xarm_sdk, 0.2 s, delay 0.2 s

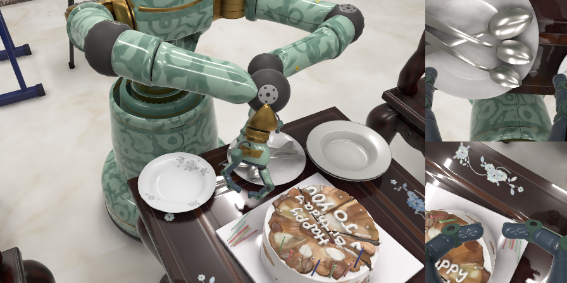R 598 -73 205, 33 -39 -86, -82 -57 -6, 12, tips 0 -14 83, 0 9 82. L 404 83 105, 0 0 -100, 0 -100 0, 83, tips 0 50 96, 0 -49 97. Camera 944 -296 728, -64 32 -70, 45 90 0
right.set_servo_cartesian([598.4, -73.4, 204.9, -176.2, -30.6, -57.3])
right.set_gripper_position(119)
right.move_thumb(0.0, -13.8, 82.8)
right.move_index(0.0, 8.8, 81.9)
left.set_servo_cartesian([404.2, 82.8, 104.7, 180.0, 0.1, 0.1])
left.set_gripper_position(850)
left.move_thumb(0.0, 49.6, 96.4)
left.move_index(0.0, -49.3, 96.7)

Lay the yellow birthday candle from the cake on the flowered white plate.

right.set_servo_cartesian([639.0, -51.4, 180.9, -174.2, -40.1, -19.5])
right.set_gripper_position(202)
right.move_thumb(0.0, -14.9, 83.9)
right.move_index(0.0, 15.0, 84.6)
left.set_servo_cartesian([404.2, 82.6, 104.7, 180.0, 0.1, 0.0])
